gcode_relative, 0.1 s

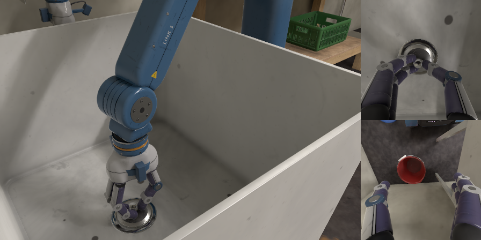R 550 -145 175, 1 -1 -100, 1 100 -1, 126, tips 0 -75 146, 12 74 147, -12 74 147. L 617 303 23, 1 0 -100, -99 13 -1, 8, tips 0 10 144, 12 -18 146, -12 -12 145. Camera 818 691 502, -52 -66 -54, -79 62 1

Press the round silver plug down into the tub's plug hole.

T2 G91 G1 X1.6 Y0.2 Z2.2 A0.0 B0.0 C0.0 S0.0
T2 M100 (thumb) 0.0 5.1 1.0
T2 M100 (index) 0.0 -6.0 1.1
T2 M100 (middle) 0.0 -4.0 1.0
